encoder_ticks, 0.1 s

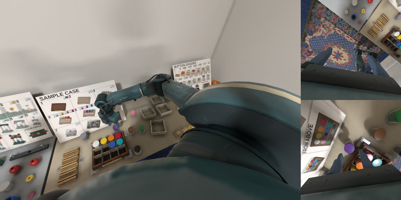R joints 69 29 -91 80 -105 76 -61, 500 -143 861, -1 0 -100, -92 -40 1, 48. L joints -26 115 32 117 111 -83 38, 373 338 1128, 0 0 -100, 0 -100 0, 110. Torso joints 472. Base. Head -45 43. Camera 88 -59 1406, 52 -52 -68, -71 -71 0
2837,2381,1008,2957,848,2912,1356,48,1755,3351,2408,3381,3313,1101,2479,110,472,0,0,2048,1537,2537

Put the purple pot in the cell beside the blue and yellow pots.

2829,2373,1006,2928,844,2899,1338,48,1755,3351,2408,3381,3313,1101,2479,110,472,0,0,2048,1538,2537
